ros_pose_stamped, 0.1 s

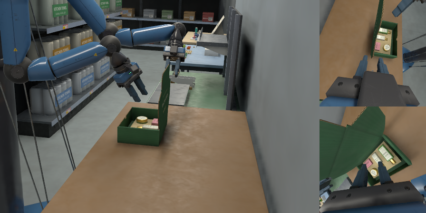R 474 -92 178, 48 21 -85, -57 -66 -49, 32. L 595 147 215, -10 -64 -77, -99 15 1, 31. Base. Camera 556 -1426 573, 0 95 -31, 100 2 4
right_pose: {position: {x: 0.4745, y: -0.0918, z: 0.1778}, orientation: {x: -0.890, y: 0.364, z: -0.192, w: 0.194}}
right_gripper: {position: 0.0322}
left_pose: {position: {x: 0.5948, y: 0.1473, z: 0.2149}, orientation: {x: 0.615, y: -0.711, z: 0.221, w: 0.261}}
left_gripper: {position: 0.0312}
base: {forward: 0.0000, left: 0.0000, turn_left: 0.000}

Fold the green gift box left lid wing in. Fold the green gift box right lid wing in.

right_pose: {position: {x: 0.4850, y: -0.1338, z: 0.2045}, orientation: {x: -0.850, y: 0.460, z: -0.107, w: 0.234}}
left_pose: {position: {x: 0.5951, y: 0.1473, z: 0.2149}, orientation: {x: 0.615, y: -0.711, z: 0.221, w: 0.261}}
base: {forward: -0.0001, left: 0.0001, turn_left: 0.000}
